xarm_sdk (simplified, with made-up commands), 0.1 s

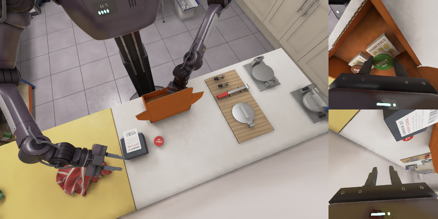R 509 -207 212, 39 69 -61, -87 50 1, 32. L 275 134 64, 21 -21 -95, 71 71 0, 54. Base. Camera 588 -7 847, -35 8 -93, 34 94 -5
right.set_servo_cartesian([508.9, -207.0, 212.4, 179.5, 52.1, -120.1])
right.set_gripper_position(250)
left.set_servo_cartesian([274.6, 134.2, 63.5, -179.9, 17.5, 135.1])
left.set_gripper_position(419)
base.move(0.0, 0.0, 0.0)

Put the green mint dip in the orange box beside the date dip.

right.set_servo_cartesian([514.0, -209.2, 213.8, 179.8, 52.0, -120.0])
left.set_servo_cartesian([272.8, 135.0, 47.2, -180.0, 17.7, 135.1])
left.set_gripper_position(376)
base.move(0.1, 0.0, 0.0)
